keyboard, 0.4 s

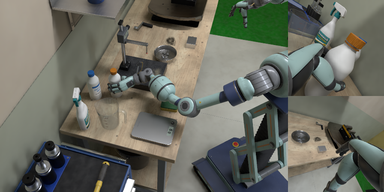R 484 983 1353, 0 100 0, -46 0 89, 96, tips 15 -12 123, 23 106 124, 6 106 125, -10 40 67. L -213 1266 1175, -80 38 46, 51 2 86, 50, tips 16 -10 124, 21 -73 125, 4 -77 125, -12 -80 122. Camera 1362, -2 76 64, 100 2 0

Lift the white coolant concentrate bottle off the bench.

L> d12 r12 w2 e1 x20
